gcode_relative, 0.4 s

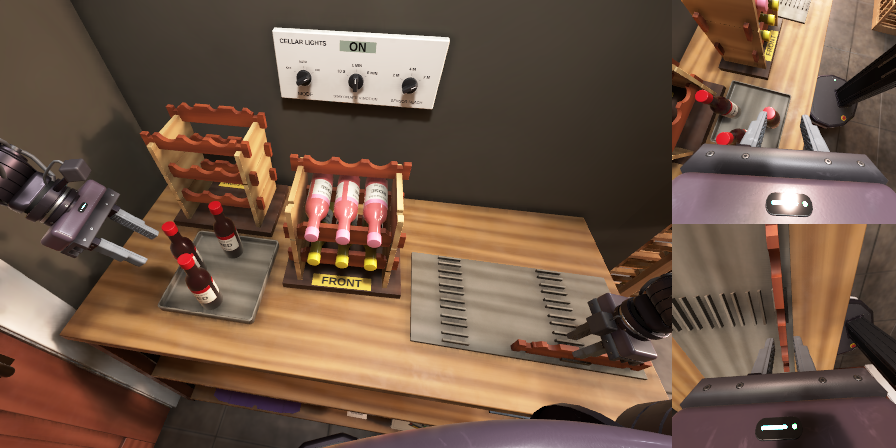R 238 -546 84, 6 16 -98, -93 37 0, 27. L 513 246 285, -11 -58 -81, -98 19 0, 48. Base. Head -12 50. Camera 129 -17 728, 63 -13 -77, -21 -98 0

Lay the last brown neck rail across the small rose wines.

T1 G91 G1 X1.3 Y1.3 Z0.1
T2 G91 G1 X0.1 Y0.3 Z-0.1
